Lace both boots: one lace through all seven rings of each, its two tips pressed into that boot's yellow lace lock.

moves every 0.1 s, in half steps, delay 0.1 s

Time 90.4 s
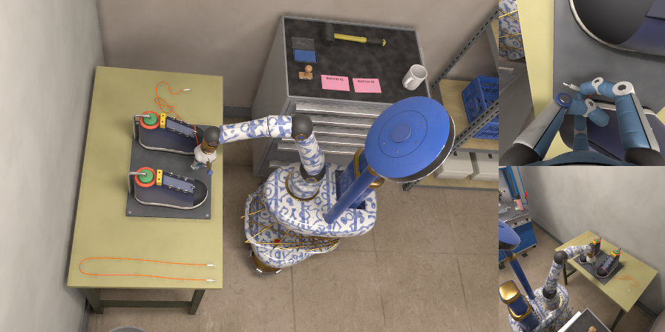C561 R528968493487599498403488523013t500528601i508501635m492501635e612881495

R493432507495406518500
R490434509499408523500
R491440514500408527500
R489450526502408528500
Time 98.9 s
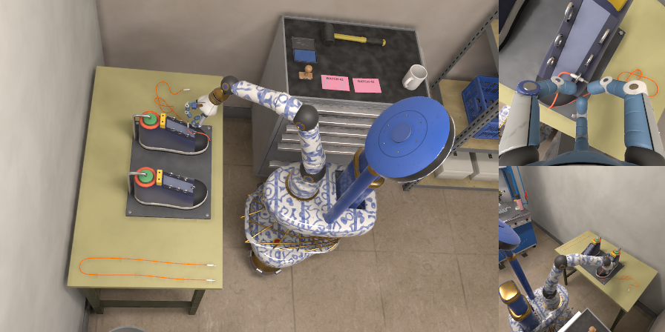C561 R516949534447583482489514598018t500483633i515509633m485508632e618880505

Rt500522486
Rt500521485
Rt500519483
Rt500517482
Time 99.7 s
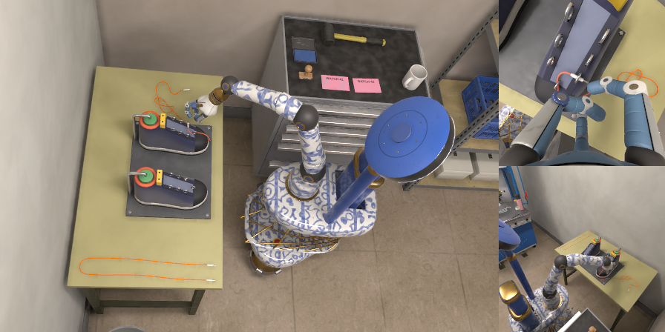C561 R516949534447583482489514598024t500526604i515509633m485508632e618880505

R496502496
R492506491503496500500
R488512490t500500501
R486516491503496500500
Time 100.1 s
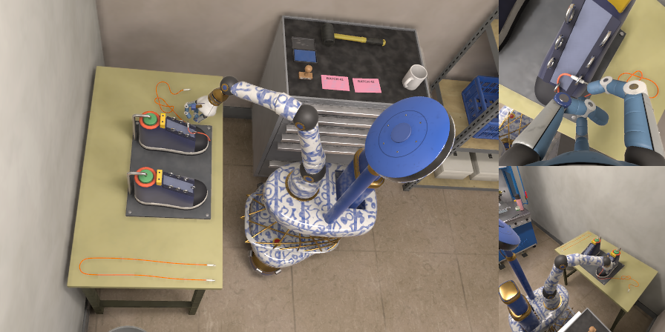C561 R515949533448583482488514598025t500528601i515509633m485508632e617880505

R486518494503496500500
R487518495
R492512500t500500498
R496506501
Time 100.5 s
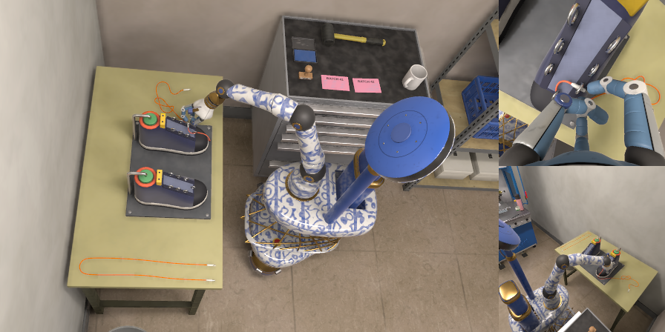C561 R512953531448584482486512598025t500528603i515509633m485508632e614881505

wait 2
R500500500
Rt500500501
Ri492495502m508496502
Rt500500501i491495500m509495500
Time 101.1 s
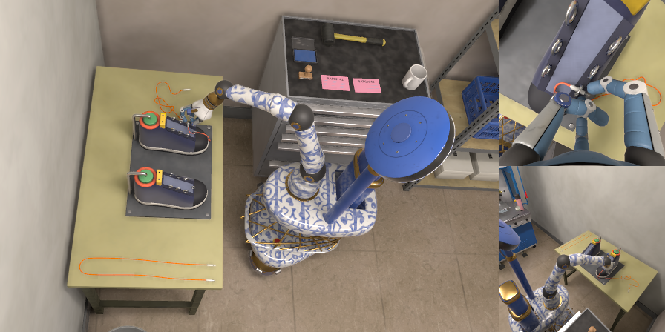C561 R512954531448584482486512598025t500528601i515509633m485508632e614882506

Rt500500501i491495499m509495499
Ri489494495m511494495
Rt500500499i489494494m511494495
Rt500500498i489495494m511495494
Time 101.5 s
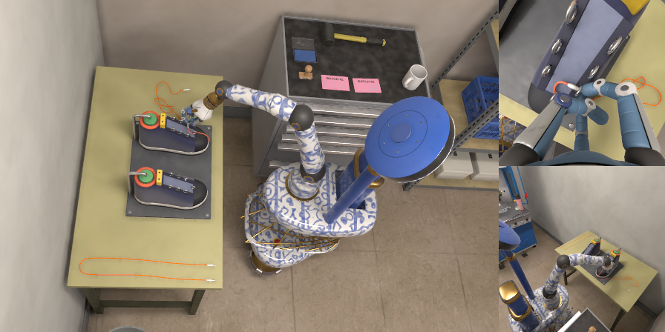C561 R512954531448584482486512598013t500528602i507504633m492503633e614882506

Ri489496493
Rm511497493
hold
Rt500500501
hold
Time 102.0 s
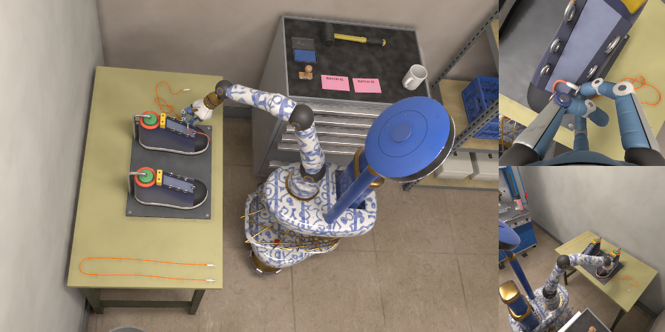C561 R512954532448584482486512598012t500528601i507502634m493501634e614882506

hold
R500500500
R500498506
R501496518
R504492531499500499500
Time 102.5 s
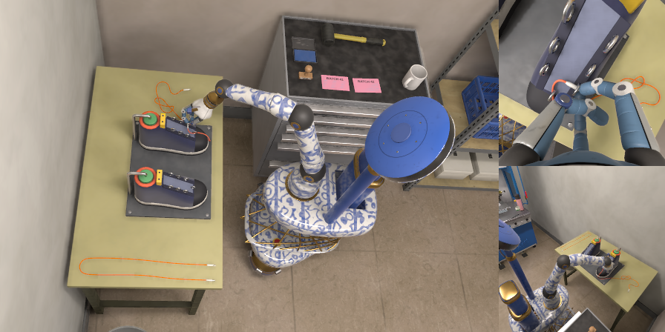C561 R512954533448584482486512598012t500528601i507500634m493500634e613882506

R509490543496508493500
R513490553493520487500
R519500556485540475500
R523510555480558464500
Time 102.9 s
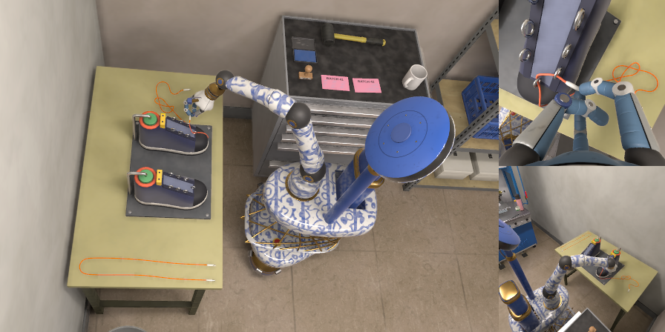C561 R514952543453587484498517599012t500528601i507500634m493500634e611883509

R528516551482572457500
R533516548485580454500
R538512544491586454500
R538508541496588457500
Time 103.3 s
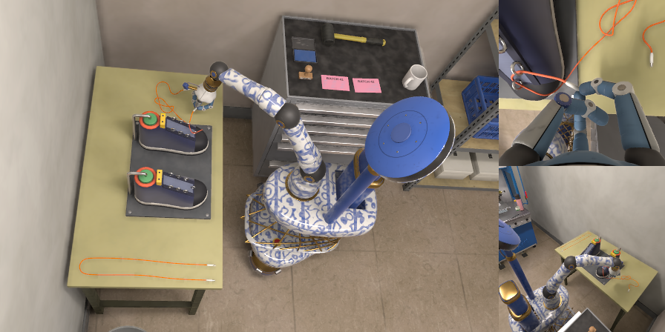C561 R522956554476597491556521580012t500528601i507500634m493500634e602888511

R538506538503584462500
R535506535506576465500
R526504525508558473500
R516504515506536483500
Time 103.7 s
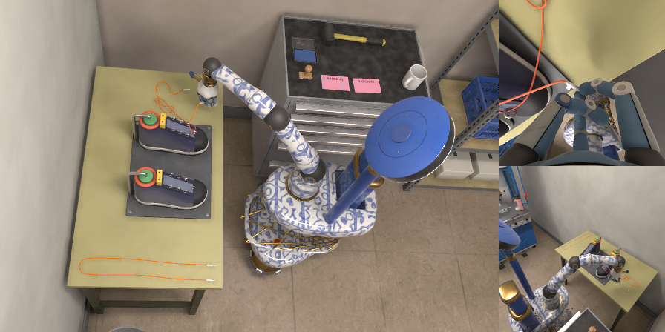C561 R530957563500600500594500534012t500528601i507500634m493500634e593895511

R510502507503518492500
hold
hold
hold
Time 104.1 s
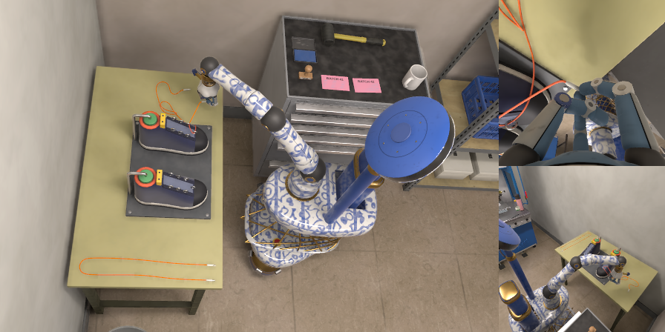C561 R532957564506600501597494522012t500528601i507500634m493500634e591897511

hold
hold
hold
R504514504
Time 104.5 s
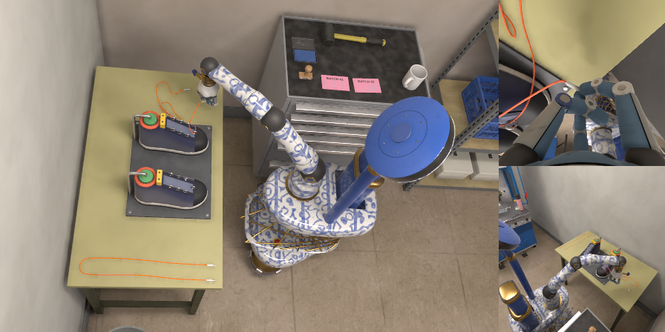C561 R532957564506600502597494522012t500528601i507500634m493500634e591897511

R511532512
R520554519
R524572524
R520576519
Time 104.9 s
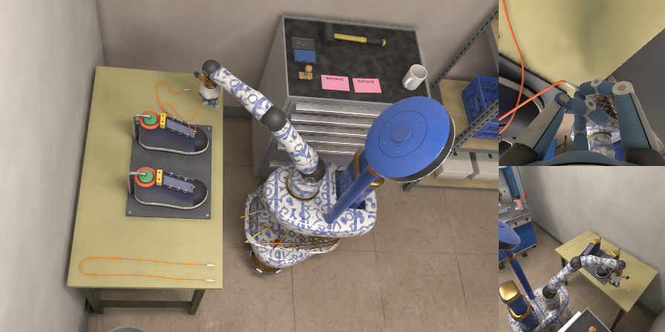C561 R535967567506600501597494522012t500528601i507500634m493500634e591897511

R509568510
R489550491
R471534478
R467522473
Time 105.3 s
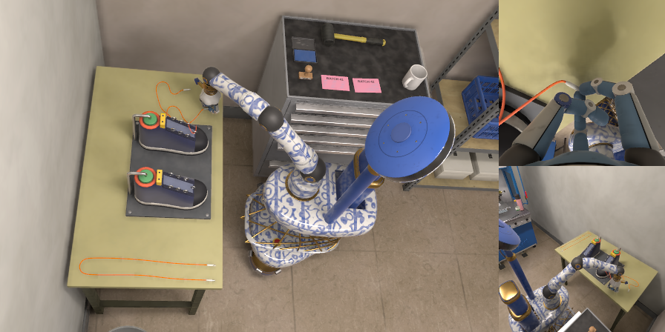C561 R535980568506600501597494522012t500528601i507500634m493500634e589900512

R471514478
R481510485
R492508494
hold
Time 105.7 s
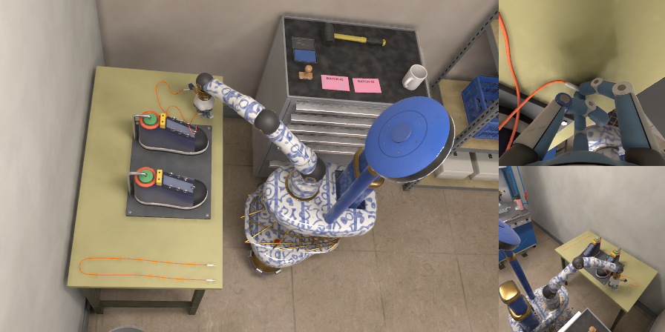C561 R530983564506600502597494522012t500528601i507500634m493500634e586902511

hold
hold
Ri494499497m506499497
Ri499500500m501500500
Rt500499500i501501500m499501500
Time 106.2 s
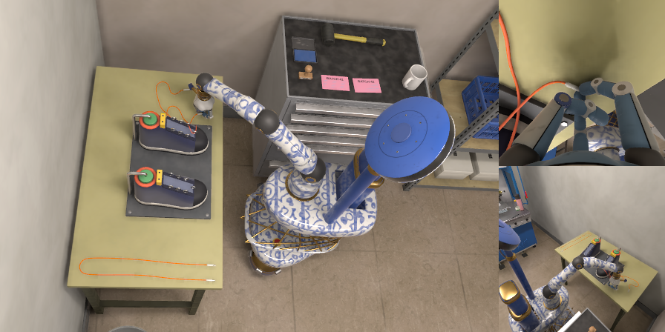C561 R530983564506600502597494522012t500528601i507500634m493500634e585902511

Rt500498501i502501500m498501500
R499494499t500497501i502502499m498502499
R499486499500498500500t500495504i503502500m497502500
R500476500500492500500t500482517i505505500m495505500
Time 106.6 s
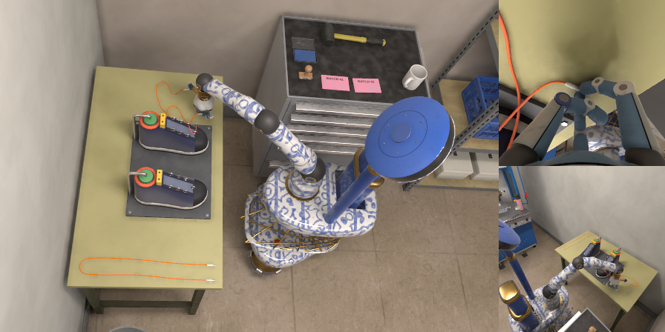C561 R530983563506600501597494522013t500526602i509501634m491501634e585902511

R500470500499482501500t500468524i509508499m492508499
R497476500496462501500t500471521i506506499m494506499
R497486500496440501500t500476514i503504499m497504499
R496492498496424501500t500485508i500501500
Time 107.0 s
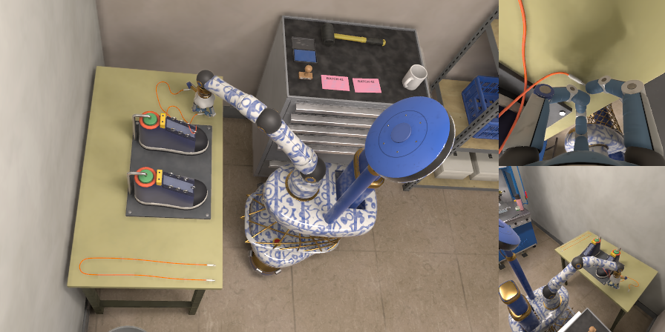C561 R529978563505600501593495537007t500499624i516508633m485507633e587901511

R496494498496416504500
R494498500496412504500t500495502
R496500498496410504500
R496500498497410503500
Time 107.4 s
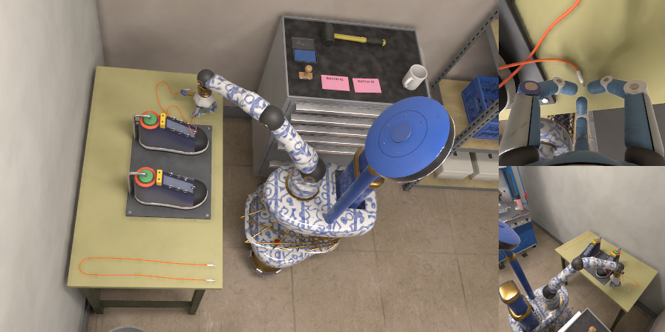C561 R528977563502600501554498584018t500484632i516509633m484509632e590899514

R496498498498410504500
R496498498498410504500
R496498498498410504500t500499500
R494498500498410504500
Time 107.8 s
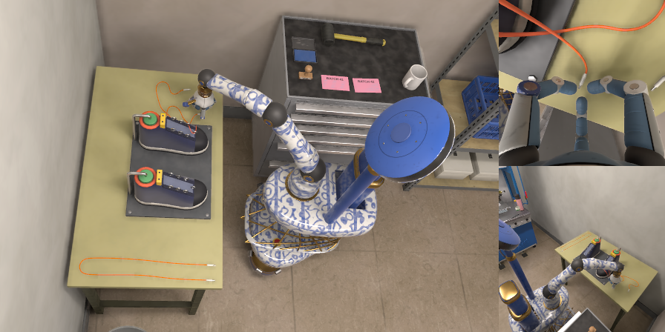C561 R527976563499600500488500599019t500483632i516509633m484509632e593898517

R493498498500410506500
R496498498503410506500
R496498498503410506500
R496498498501412504500
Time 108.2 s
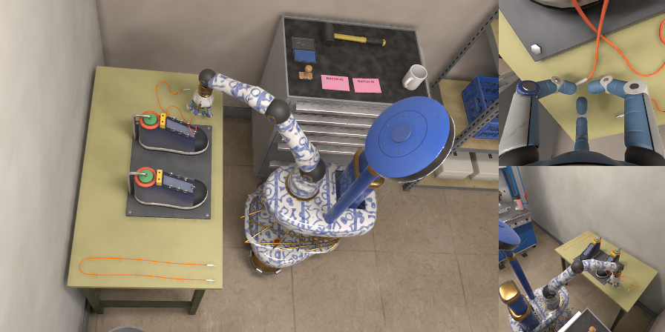C561 R526976562496600500428497569019t500482632i516509633m484509632e596897520

R494500500504412504500
R496498498504416504500
R496498498504422504500
R496500498503442503500
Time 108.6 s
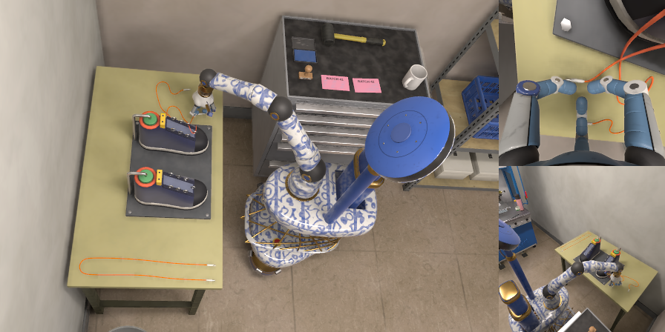C561 R525976562493600499401493510019t500482632i516509633m484509632e598896523

R499500499503462503500
R499500499501482501500
R500498500
R500500500500500500500
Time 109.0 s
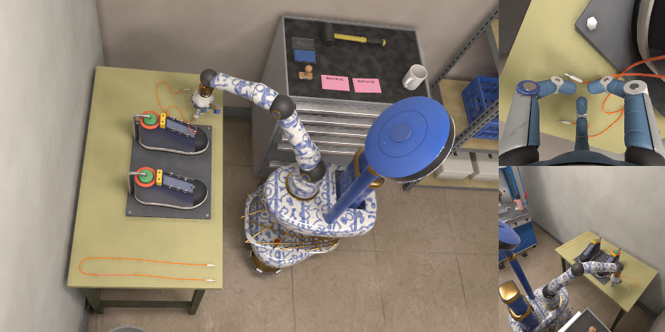C561 R524976562492600499403492478019t500482632i516509633m484509632e599896525

hold
Rt500506504
Rt500511505
Rt500517496
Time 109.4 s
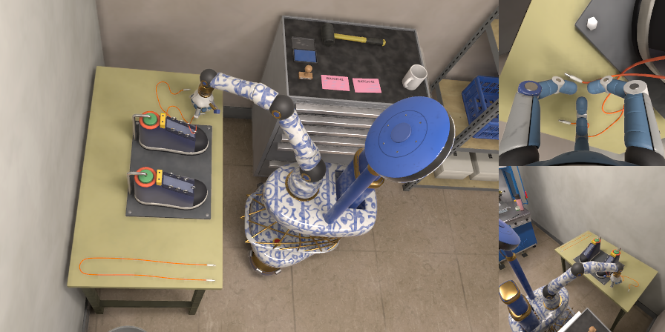C561 R524976562492600499403492478018t500485635i516509633m484509632e599896525

Rt500522486
Rt500521485
Rt500519483
Rt500517482
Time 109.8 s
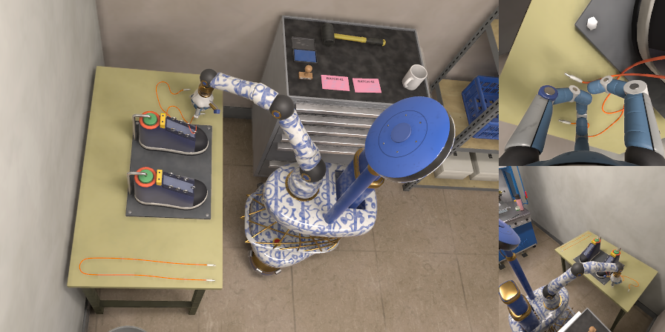C561 R524976562492600499403492478014t500510623i516509633m484509632e599896525

Rt500515481
Rt500510487
hold
hold
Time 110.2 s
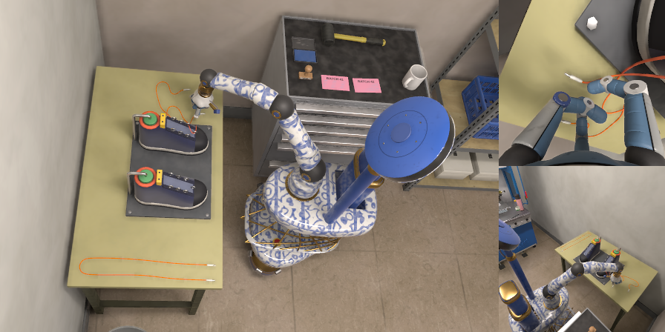C561 R524976562492600499403492478026t500527603i516509633m484509632e599896525

R501504501
R504512502500502500500
R506520503499504501500t500500501e504502510
R506524503499504501500e504504510
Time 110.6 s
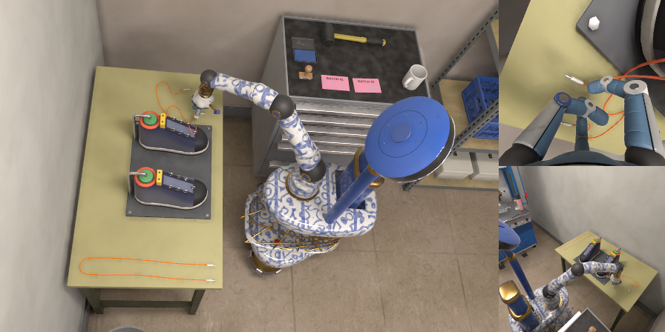C561 R525978562491600499403491479026t500528601i516509633m484509632e599896525

R506526503e500504506
R503522500500502500500e498504504
R501516501t500500498
R500508500
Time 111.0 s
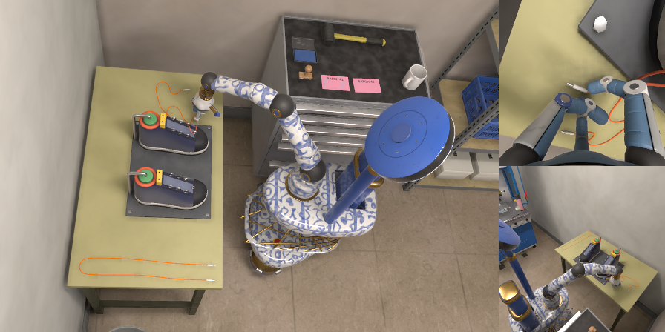C561 R526983563491600498402491481026t500528602i516509633m484509632e599897527

R500502500
hold
R500500500
Rt500500501
Rt500500502i492496502m508496502
Ri491495501m509495501
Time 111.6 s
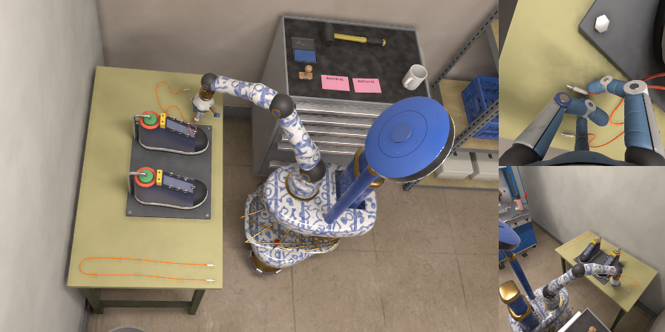C561 R526984563491600498402491481026t500528601i516508633m485509632e599898527

Ri491495499m509495499
Ri489494496m510494496
Rt500500498i489494494m511494494
Ri489496494
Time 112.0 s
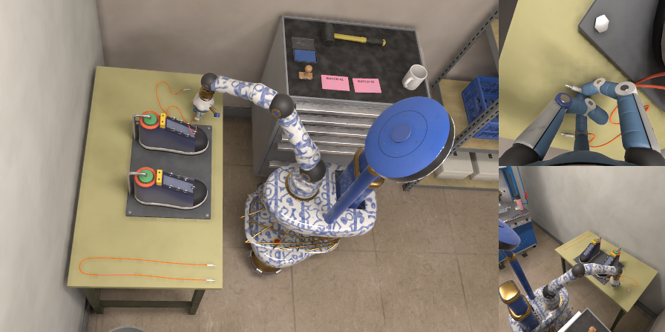C561 R526984563491600498402491481014t500528602i508503634m492503634e599898527

Rm511497494
Ri489499495
hold
Rt500500501m511499494
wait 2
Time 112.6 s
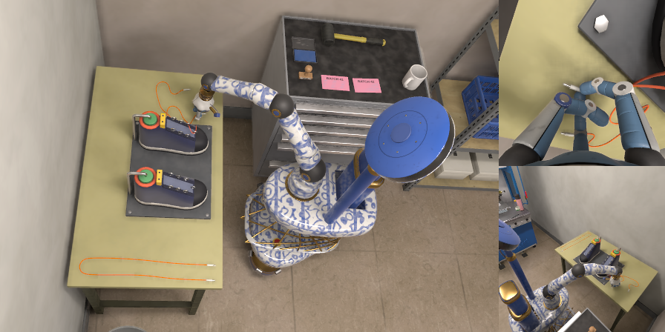C561 R526984563491600498402491481013t500528601i508501635m492501634e599898527

R500492500500502500500
R499478499500506500500
R497454494503522503500
R495434488504540507500
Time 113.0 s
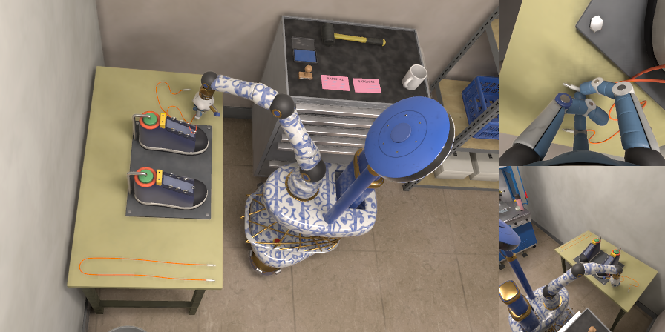C561 R525980562491600499402491485013t500528601i508501635m492501635e600897526

R490418480507562513500
R487408477506580519500
R484404474502588523500
R486406472499588525500
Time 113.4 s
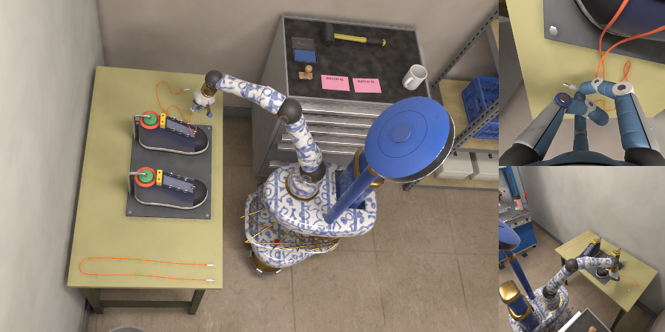C561 R523962558481598510408479534013t500528601i508501635m492501635e605889516

R482412465497588530500
R479422457496588534500
R473442444493586536500
R469460431490582536500
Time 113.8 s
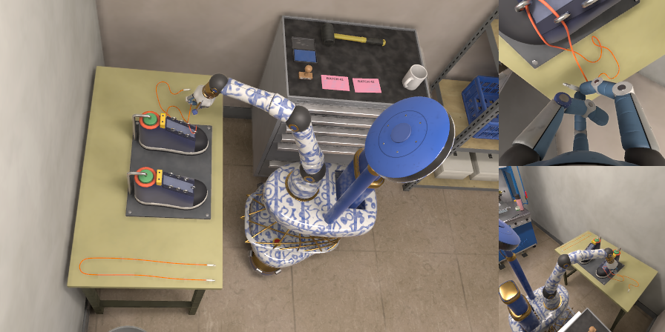C561 R518943550469592523456465583013t500528601i508501635m492501635e611883505

R469474425489570535500
R472488425490556531500
R476504432495536521500
R480514443497518511500
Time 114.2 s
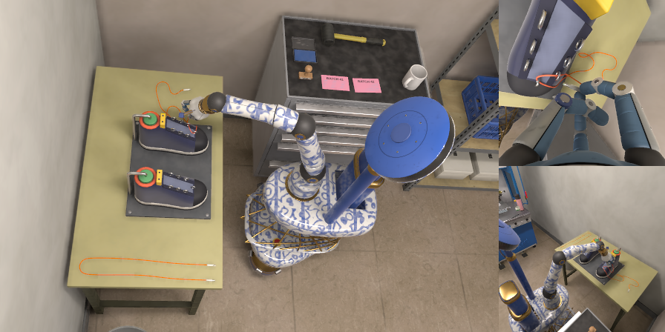C561 R512939534461586533508467594013t500528601i508501635m492501635e614880495

R488516460
R494512476
R498506489
hold
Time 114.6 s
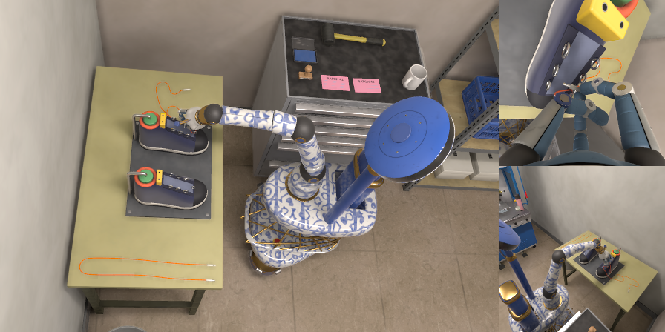C561 R509942527460585534514468594013t500528601i508501635m492501635e613880492

hold
hold
hold
R500500500
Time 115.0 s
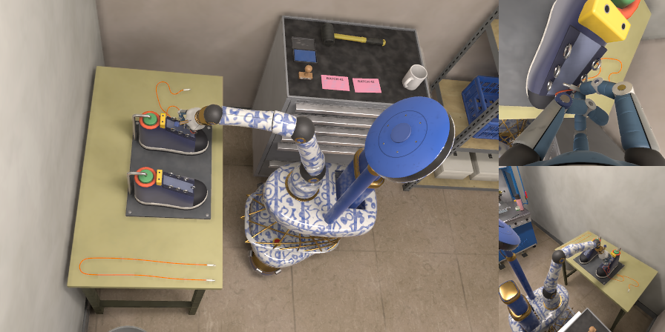C561 R509942527460585534513469594013t500528601i508501635m492501635e613881492

hold
hold
hold
hold
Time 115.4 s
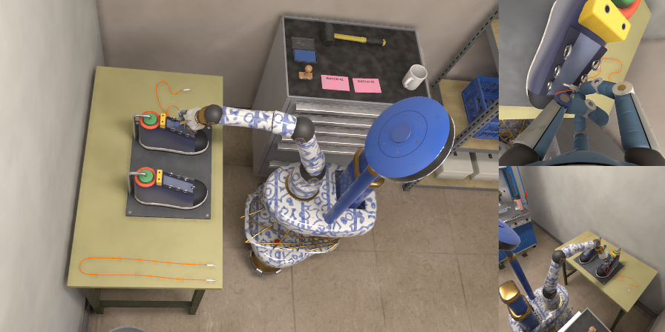C561 R509942527460585534513469594013t500528601i508501635m492501635e613881492

hold
hold
R497504500501502501500
R494508500501504501500
R492512497501506501500
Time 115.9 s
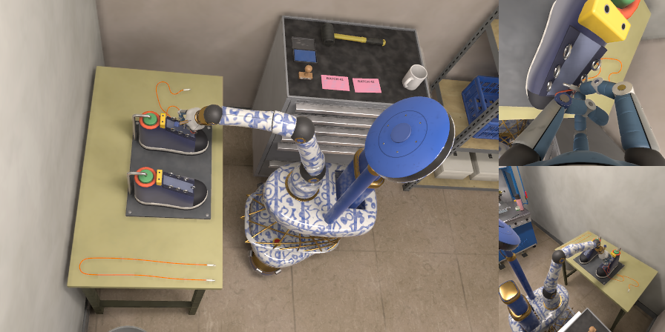C561 R509942527460585535514468594013t500528601i508501635m492501635e613881492

R490516495501508501500
R490516493
R492514488497502500500
R493512487492500500500
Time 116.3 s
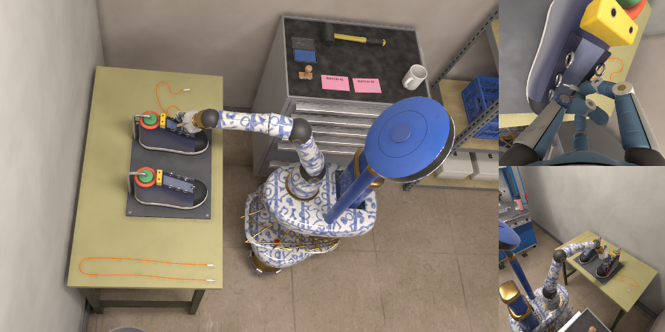C561 R507945526461584537518468593013t500528601i508501635m492501635e611882491

R496510487486496499500
R498506486483492499500
R498504486482492498500
R498506486482494498500
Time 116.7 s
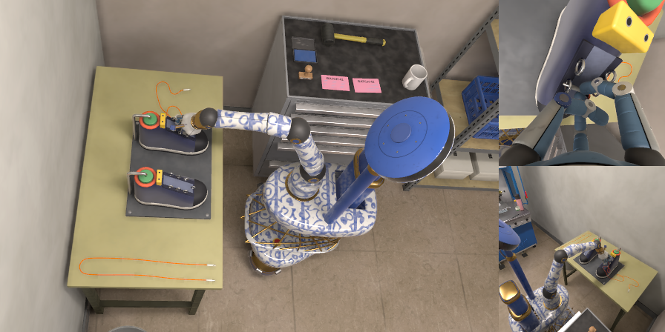C561 R506948522461588528516476596013t500528601i508501635m492501635e610882492

R498508489485494498500
R500504492489494500500
R500502494493496498500
R500500497496498498500
